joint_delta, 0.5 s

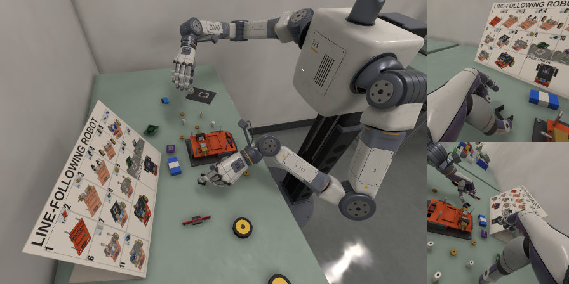R joints 49 59 -42 103 108 -58 -41, 537 -198 189, 12 32 -94, 35 87 34, 96, tips 15 -12 123, 21 106 124, 4 106 125, -13 107 122, -28 104 102. L joints 5 25 -32 122 -24 -67 98, 539 152 54, 60 -35 -71, -69 -68 -25, 41, tips 15 -8 124, 15 -84 125, 6 -43 74, -10 -40 66, -21 -39 59. Torso joints 722. Base. Camera 646 549 657, -20 -65 -73, -97 25 4

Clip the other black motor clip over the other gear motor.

R501500500500500499501500t500500500i500500500m500500500r500500500l500500500 L474404543481471446618501t500500500i500500500m500500499r500500500l500500499 T499 B500500500
